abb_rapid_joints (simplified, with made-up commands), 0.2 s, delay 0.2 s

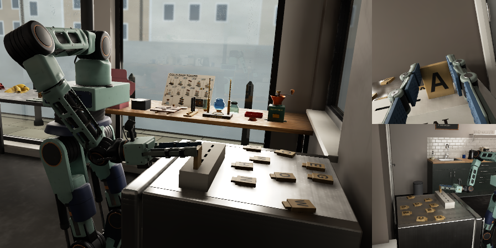R joints 85 86 27 115 -78 -76 156, 492 -253 950, 99 0 15, 0 -100 1, 44. Torso joints 441. Base. Camera 700 -1046 1205, -27 94 -22, 96 28 4
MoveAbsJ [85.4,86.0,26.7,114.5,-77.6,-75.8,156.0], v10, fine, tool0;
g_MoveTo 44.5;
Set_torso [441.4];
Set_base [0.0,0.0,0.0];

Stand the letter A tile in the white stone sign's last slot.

MoveAbsJ [85.4,85.9,26.6,114.4,-77.7,-75.8,156.2], v10, fine, tool0;
g_MoveTo 59.6;
Set_base [0.1,0.2,0.0];
